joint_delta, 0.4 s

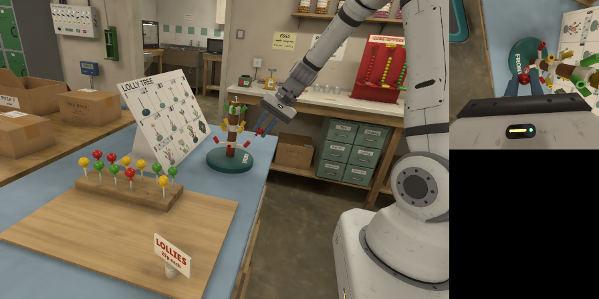R joints 55 20 118 44 41 -7, 417 -339 131, 46 14 -88, 88 10 47, 23. Torso joints 527. Base. Camera 322 466 421, 23 -88 -42, -95 -29 8

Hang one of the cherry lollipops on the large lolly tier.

R501500500500500499512 B500500500
